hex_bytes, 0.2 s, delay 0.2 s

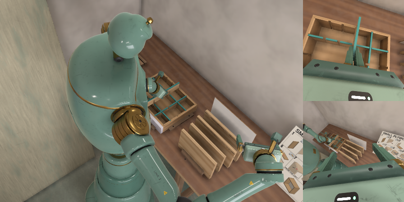R 407 996 590, 13 55 82, 99 1 -16, 110. L 137 1466 1179, 53 75 40, 61 -1 -79, 5. Base. Camera 1566, 3 80 60, 100 -4 0

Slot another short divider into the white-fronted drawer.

8008008008008008000007E780082B800800800FF6800800800
